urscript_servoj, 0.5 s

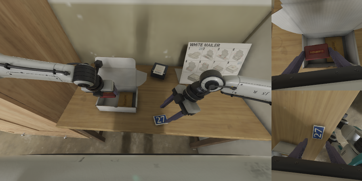R joints 80 63 -97 124 -89 63 -41, 344 -159 96, -6 37 -93, -99 -15 0, 72. L joints 101 42 -117 123 62 -68 89, 462 169 117, 39 1 -92, 2 -100 -1, 94. Torso joints 399. Base. Head 0 53. Camera 144 0 560, 61 0 -80, 0 -100 0
servoj([1.3941, 1.0952, -1.6864, 2.1679, -1.5446, 1.0915, -0.7083]) # right
rq_move(111) # right
servoj([1.7633, 0.7412, -2.0343, 2.1442, 1.0797, -1.1840, 1.5583]) # left
rq_move(68) # left
set_torso([0.399])
set_base([0.000, 0.000, 0.0000])
set_head([0.0018, 0.9195])

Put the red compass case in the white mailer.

servoj([1.3949, 1.0941, -1.6858, 2.1695, -1.5451, 1.0917, -0.7053]) # right
servoj([1.6948, 0.4515, -1.9629, 1.9828, 1.1125, -1.2055, 1.6166]) # left
rq_move(94) # left
set_base([0.000, 0.000, 0.0002])
